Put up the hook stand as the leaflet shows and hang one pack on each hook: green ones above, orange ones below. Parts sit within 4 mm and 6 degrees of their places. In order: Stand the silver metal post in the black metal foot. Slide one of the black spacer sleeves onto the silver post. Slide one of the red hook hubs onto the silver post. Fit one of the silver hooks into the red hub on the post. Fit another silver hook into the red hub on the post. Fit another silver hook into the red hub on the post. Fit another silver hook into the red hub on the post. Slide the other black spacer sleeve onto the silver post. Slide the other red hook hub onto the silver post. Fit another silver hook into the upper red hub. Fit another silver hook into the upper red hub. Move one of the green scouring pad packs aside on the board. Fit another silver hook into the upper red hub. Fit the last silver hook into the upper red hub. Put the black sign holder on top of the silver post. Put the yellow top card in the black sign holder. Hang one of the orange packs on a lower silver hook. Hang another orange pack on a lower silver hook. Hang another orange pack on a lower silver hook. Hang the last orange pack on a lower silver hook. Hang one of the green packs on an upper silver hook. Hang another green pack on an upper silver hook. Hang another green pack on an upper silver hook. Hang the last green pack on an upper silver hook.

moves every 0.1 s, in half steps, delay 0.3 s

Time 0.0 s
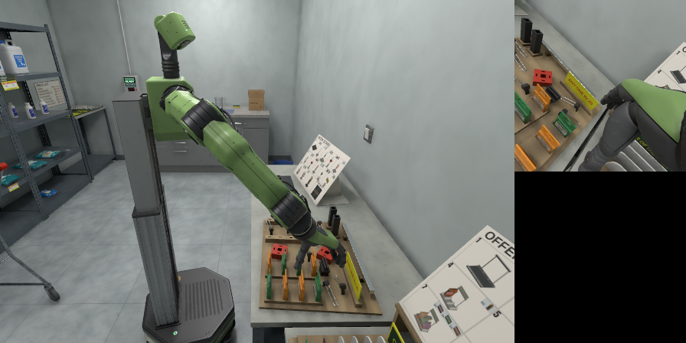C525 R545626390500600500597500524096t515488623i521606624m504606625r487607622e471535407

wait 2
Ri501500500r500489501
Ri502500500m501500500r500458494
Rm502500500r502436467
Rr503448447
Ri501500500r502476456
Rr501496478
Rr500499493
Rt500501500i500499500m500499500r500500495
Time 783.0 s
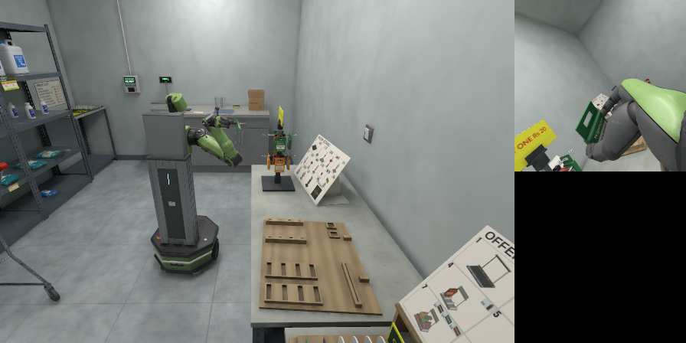C525 R473585611597513478483469406034t514513624i515578625m506545563r490543556e465651642

B524500504
B518500503
B512500502
B506500502
hold
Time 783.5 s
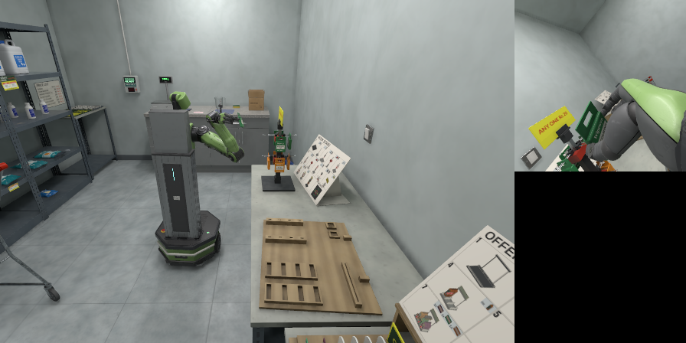C525 R475585632597513479484469406034t514513624i515578625m506545563r490543556e467651662

hold
hold
hold
R517504480505498504500
R536510457511496512500
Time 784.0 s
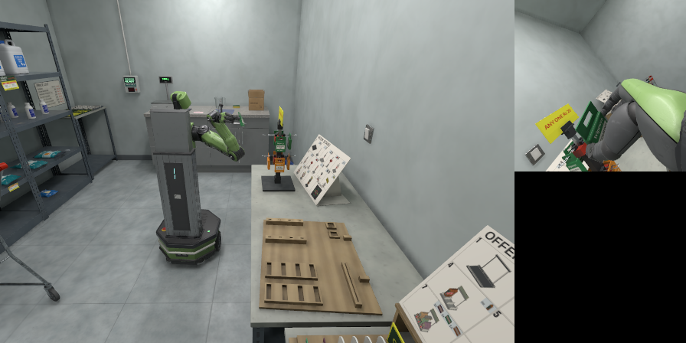C525 R475585635597513480485469406034t514513624i515578625m506545563r490543556e468651666

R552520442514496517500
R561526431517494520500
R563536428519494518500
R562544429519496518500
R561550431519496518500
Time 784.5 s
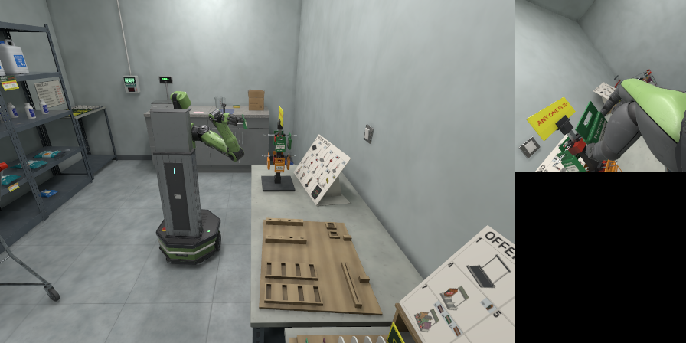C525 R482588628596522483489475404034t514513624i515578625m506545563r490543556e467651665

R557550435519496518500
R543544452514498514500
R526532469511498509500
R511516483
hold
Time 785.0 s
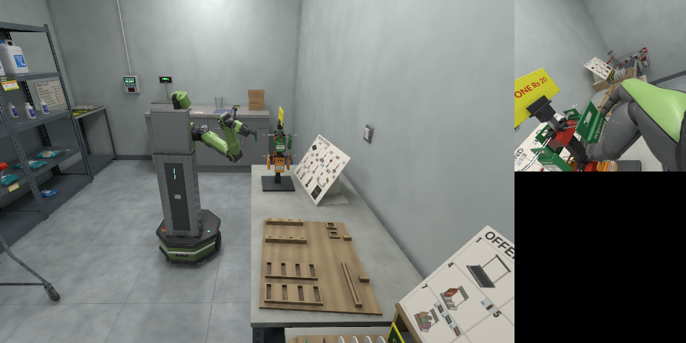C525 R499600610591541494497491400034t514513624i515578625m506545563r490543556e464652662

R498500499500500500500
hold
R500498500
R508500496504500501500
R518502494507500504500
R525502495506498502500
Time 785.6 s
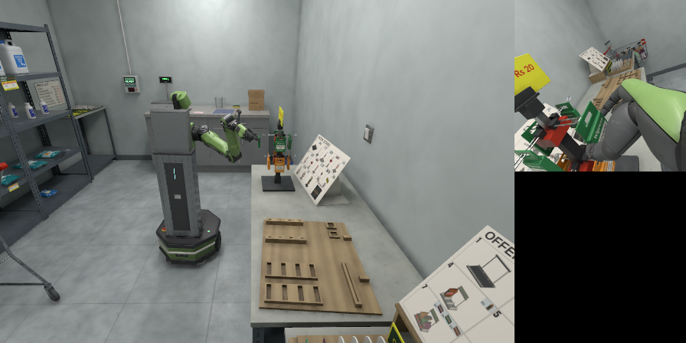C525 R503605605589545496498496400034t514513624i515578625m506545563r490543556e463652662

R527502499503496500500
R527502502
R526504501500496500500
R527502499500496500500
R527502499
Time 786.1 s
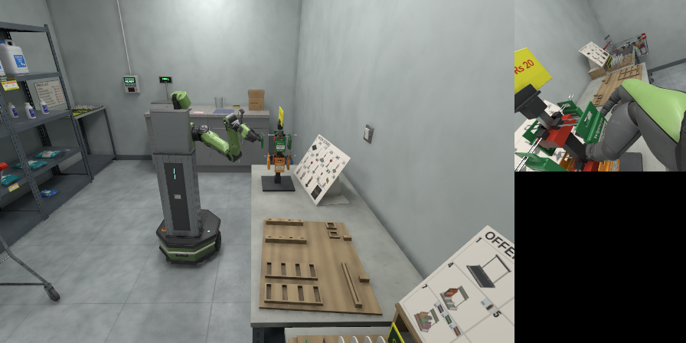C525 R508606605589546499499500400034t514513624i515578625m506545563r490543556e464650662

R526502501501498498500t502519498
R523504501503498497500
R516502500
hold
hold
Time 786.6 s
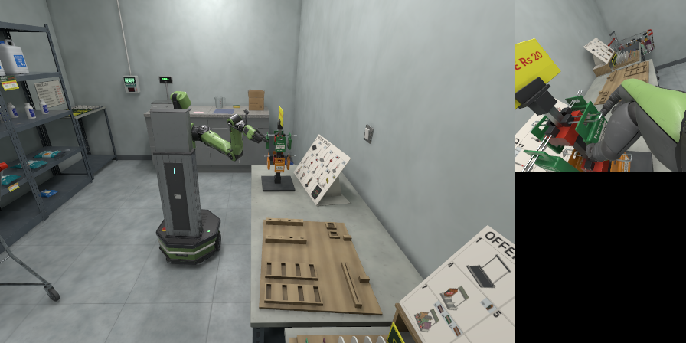C525 R515606605589546503503501400034t514513624i515578625m506545563r490543556e466649663

hold
R497500500
Rt501514498i502486498
Rt500505500i500495500
Rt500499500i500501500
Rt500498500i500502500
Rt500497500i500503500
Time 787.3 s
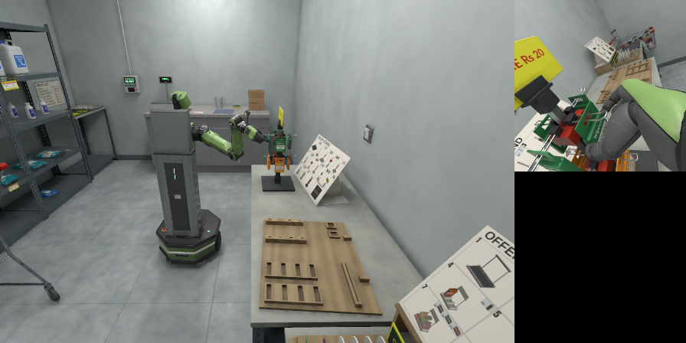C525 R517607605589545504503501400034t515513624i515579625m506545563r490543556e466649664

Rt500496500i500504500
Rt500492500i500508500m500499505r500498504
Rt500494500m500498507r500499505
Rt500497500m500499509r500499505
Rm500500506r500499505
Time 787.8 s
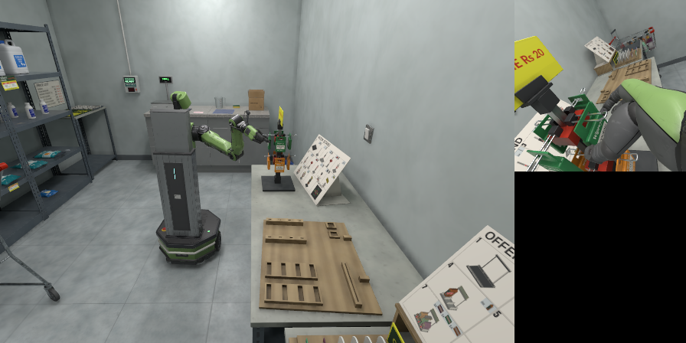C525 R517607605589545504503501400040t515509624i514583625m506545563r490543556e466649664

Rm500501504r500499505
Rm500501503r500499504
Rm500500502
R492496501
R482490500499504502500
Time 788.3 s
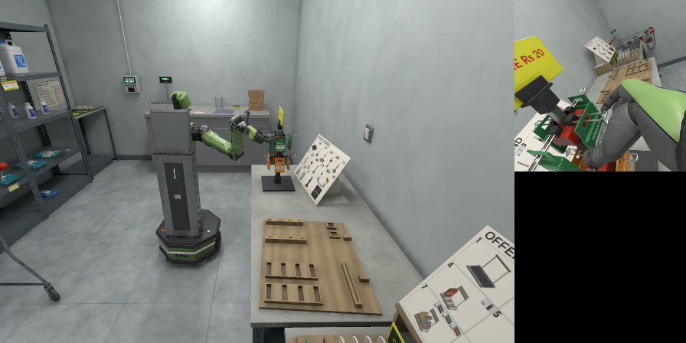C525 R517607605589545504503501400047t515504624i515589625m506543573r490541564e466649664

R469484500499506502500
R462482502499506502500
R459478502497508500500
R460478501497508500500
R467482499497506500500
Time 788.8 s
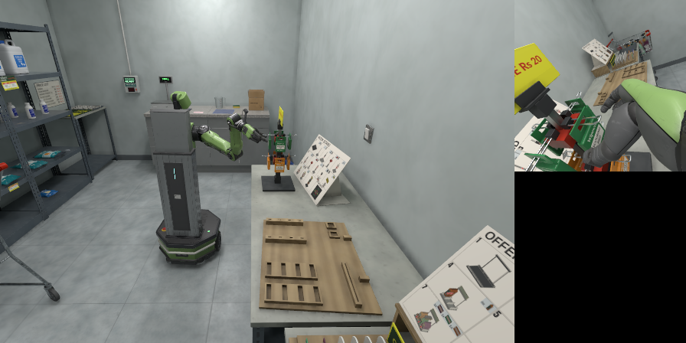C525 R512605605589546501501501400047t515504624i515589625m506543574r490541566e465648662

R477488499499504502500
hold
R497498500
hold
hold
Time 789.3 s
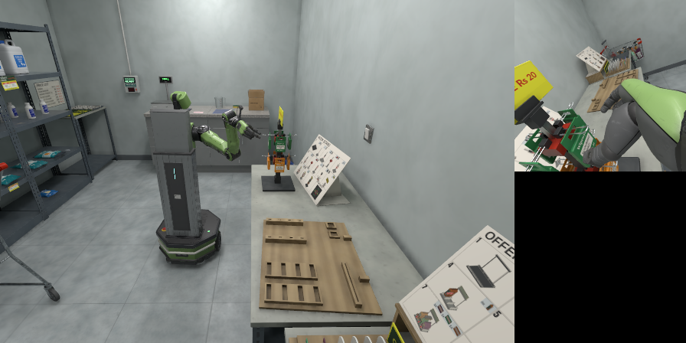C525 R504600604588547495495499400047t515504624i515589625m506543574r490541566e462647659

R502506501499500492500t500498500i500502500
R502514504500500482500
R500518506501500480500
R499514504501500480500
R497506503
R499502502501500496500
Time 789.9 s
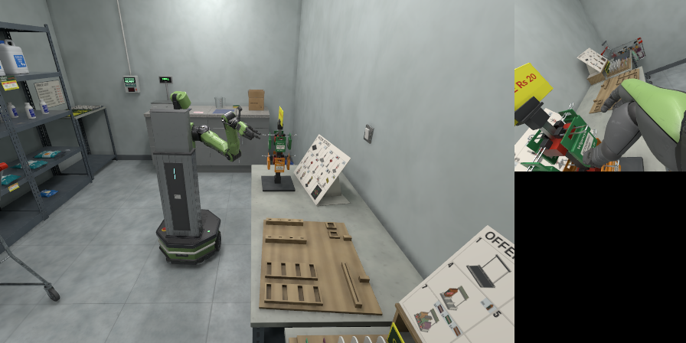C525 R504601605591541495495499400049t515503624i515590625m506543574r490541566e463650661

hold
hold
R513502497500498500500
R527506496500496500500
R535512498502494501500
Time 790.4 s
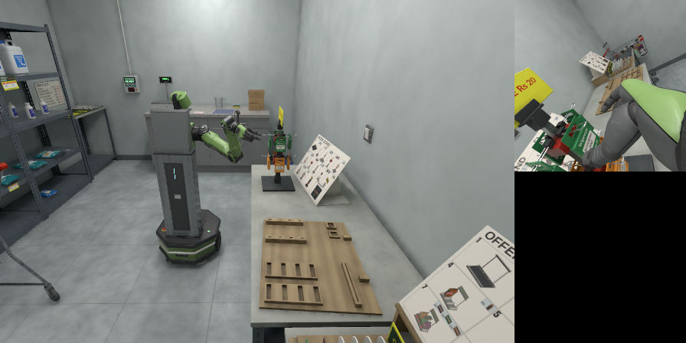C525 R504603606595532495495500400050t515503624i515591625m506543574r490541566e466654665

R538516498503494500500
R535514498501494498500
R530512499
R523508498500496500500
R518506500
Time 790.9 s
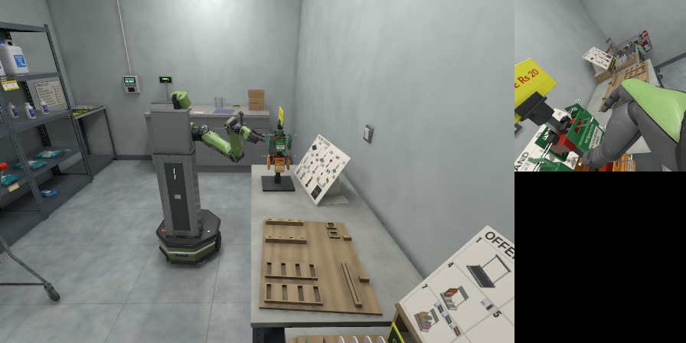C525 R511605605595532499499501400050t515503624i515591625m506543574r490541566e468654667

R516504500501498498500
R513504500501498498500
R507504501
hold
hold
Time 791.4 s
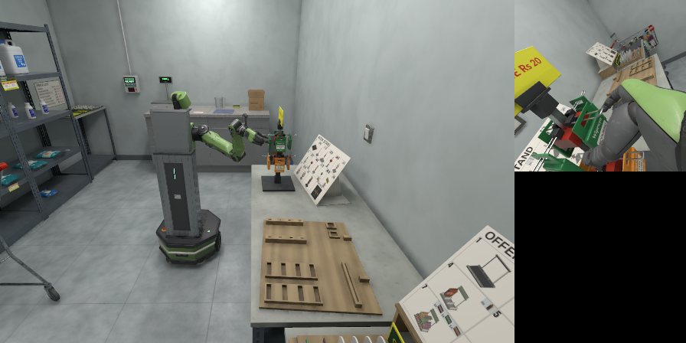C525 R518608605595532502502502400050t515503624i515591625m506543574r490541566e469654669

R500498500
Rt500504500i500496500
Ri500495500
Rt500504500i500495500
Rt500504500i500495500
Rt500504500i500495500
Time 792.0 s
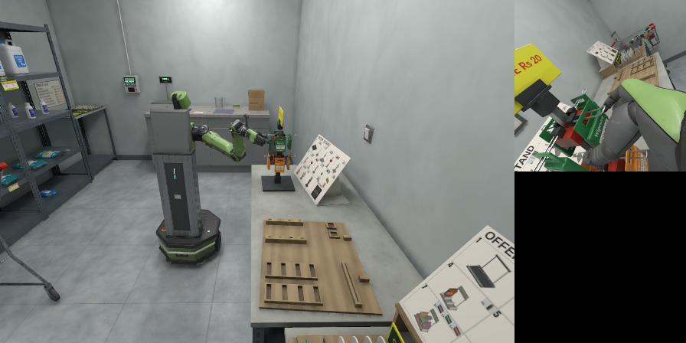C525 R519608605595532503503502400047t515504624i515589625m506543574r490541566e470654670

Rt500504500i500495500
Rt500504500i500495500
Rt500504500i500495500
Ri500495500
Rt501503500i501496500
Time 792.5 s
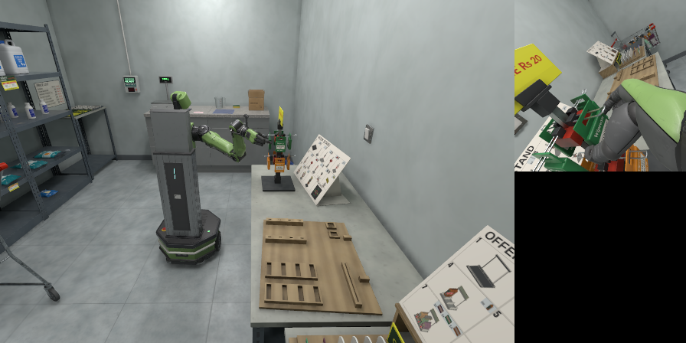C525 R519608605595532503503502400038t515510624i515581625m506543574r490541566e470654670

Rt501510499i501490499m500500497r500500498
Rt501517498i502484498r500500497
Rt501517498i502483497m500500497
Rt501519498i502481497m500500497r500500497
Rm500500497r500500497
Rm500500497
Rm500500497r500500497
hold
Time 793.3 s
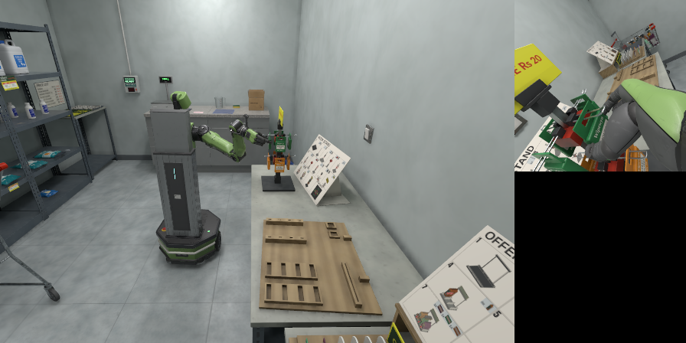C525 R519608605595532503503502400033t515512624i515578625m506543570r490541561e470654670

R495498496497500503500m500500497r500501497
R490496494495502506500
R491496495m500500497r500501498
R497498497499500502500
hold
Rm500501499r500501499
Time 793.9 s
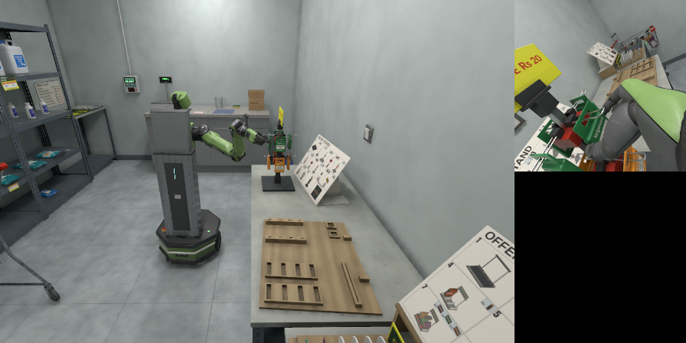C525 R518608604594534502502500400033t515512625i515578625m506544565r490542557e469653669

Rt501514498i501486498
Rt500505500i500495500
Rt500499500i500501500m500499501r500499501
Rt500498500i500502500
Rt500497500i500503500
Rt500496500i500504500
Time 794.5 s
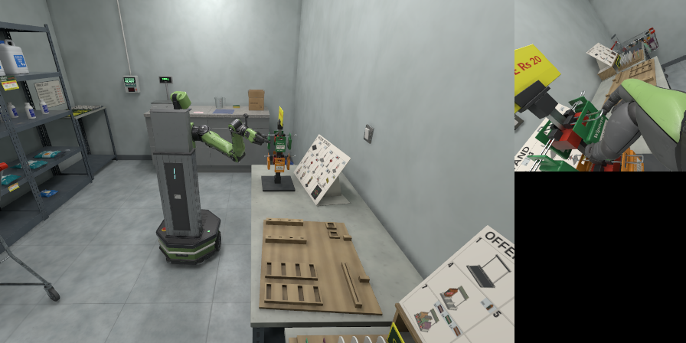C525 R518608604594535502502500400034t515512624i515578625m506544563r490543556e469653668

Rt500492500i500509500m500500504r500499504
Rt500495500m500500506r500499505
Rm500500506r500498506
Rm500500506r500499505
Rr500500504
